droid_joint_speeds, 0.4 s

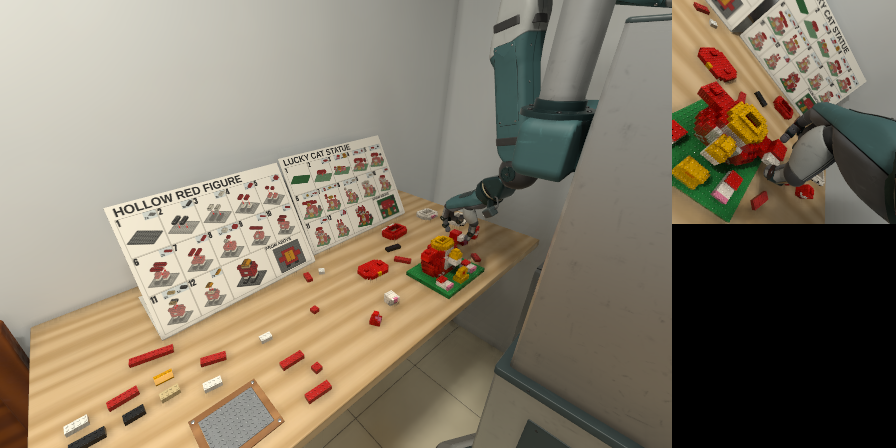R joints -76 67 129 -56 -15, 147 378 102, 16 2 -99, 4 100 3, 27, tips 15 18 124, 15 76 125, 6 43 73. Torso joints 925. Base. Camera -590 40 533, 59 66 -47, 74 -68 -3

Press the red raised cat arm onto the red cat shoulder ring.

[0.24, -0.23, 0.05, 0.10, -0.38, 0.78, 0.000, 0.005, 0.000, 0.001, -0.007, 0.000, 0.000, 0.000, 0.000, -0.001, 0.000, 0.000, 0.000]
